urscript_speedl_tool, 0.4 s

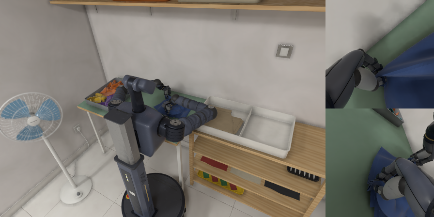R -59 1076 1373, -3 100 4, -56 -5 82, 0, tips 15 38 124, 22 53 125, 4 52 124, -12 47 121, -28 49 110. L -50 1079 1613, 3 100 -2, -60 0 -80, 4, tips 17 -37 124, 21 -57 126, 4 -55 126, -13 -50 122, -27 -51 109. Base. Camera 1880, -6 60 80, 100 9 0

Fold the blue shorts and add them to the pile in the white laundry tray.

speedl(in_tool([-0.051, -0.022, -0.102, -0.04, -0.03, 0.05]), a=5) # right
rq_move(255) # right
set_thumb([0.000, 0.000, 0.000]) # right
set_index([0.000, 0.000, 0.000]) # right
set_middle([0.000, 0.000, 0.000]) # right
set_ring([0.000, 0.000, 0.000]) # right
set_little([0.000, 0.000, 0.000]) # right
speedl(in_tool([0.000, 0.000, -0.004, 0.00, 0.00, 0.00]), a=5) # left
rq_move(255) # left
set_thumb([0.000, 0.000, 0.000]) # left
set_index([0.000, 0.000, 0.000]) # left
set_middle([0.000, 0.000, 0.000]) # left
set_ring([0.000, 0.000, 0.000]) # left
set_little([0.000, 0.000, 0.000]) # left
set_base([0.000, 0.000, 0.000])
